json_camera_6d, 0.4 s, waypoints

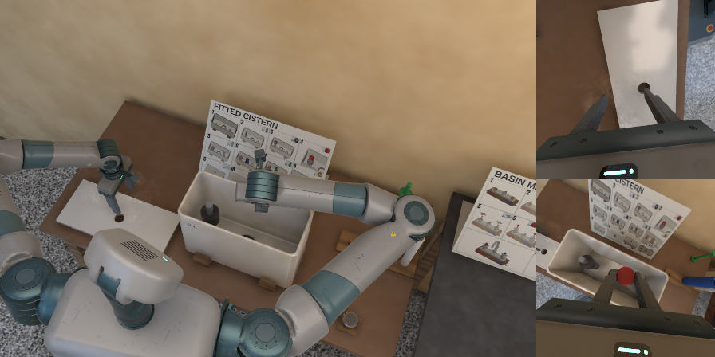R -14 57 1473, -1 15 99, 100 7 0, 41. L -467 65 1783, -4 52 85, -36 79 -50, 85. Base. Camera 1643, 4 -52 -85
{"right": {"position": [-0.014, 0.057, 1.473], "rotation": [0.068, -0.987, 0.148, 0.998, 0.068, -0.002], "gripper": 0.041}, "left": {"position": [-0.467, 0.065, 1.783], "rotation": [0.934, 0.324, -0.153, -0.356, 0.791, -0.497], "gripper": 0.085}, "base": [0.000, 0.000, 0.000]}

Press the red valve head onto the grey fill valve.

{"right": {"position": [-0.131, 0.038, 1.512], "rotation": [-0.147, -0.981, 0.129, 0.983, -0.130, 0.128], "gripper": 0.028}, "left": {"position": [-0.467, 0.064, 1.783], "rotation": [0.934, 0.324, -0.153, -0.356, 0.792, -0.497], "gripper": 0.085}, "base": [0.000, 0.000, 0.000]}
